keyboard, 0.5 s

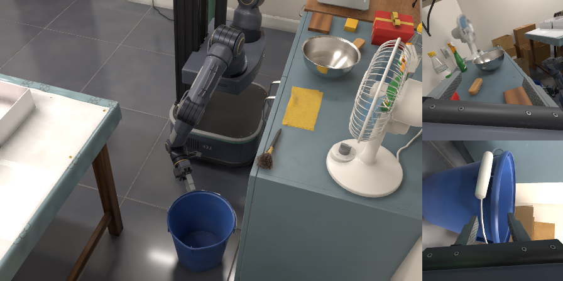R -35 1495 1155, 37 34 -87, 15 -94 -30, 52. L 540 778 1636, -36 7 -93, -84 39 36, 110. Camera 1754, 2 72 70, 100 -3 0

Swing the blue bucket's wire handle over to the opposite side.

R> a4 r35 s5 i3 e1 l7
